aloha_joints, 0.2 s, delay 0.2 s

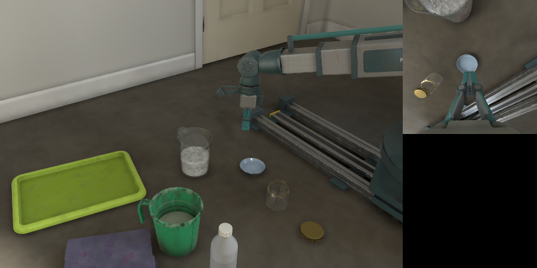R joints 16 75 73 85 2 -76 -19, 624 -160 177, 0 3 -100, 3 -100 -3, 0. Torso joints 70. Base. Camera 618 929 869, 12 -82 -56, -99 -15 1
[0.284, 1.315, 0.073, 0.085, 0.034, -1.325, -0.327, 0.00, 0.070, 0.000, 0.000, 0.000]

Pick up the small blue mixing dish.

[0.381, 1.255, 0.079, 0.091, 0.175, -1.332, -0.464, 0.15, 0.070, 0.000, 0.000, 0.000]
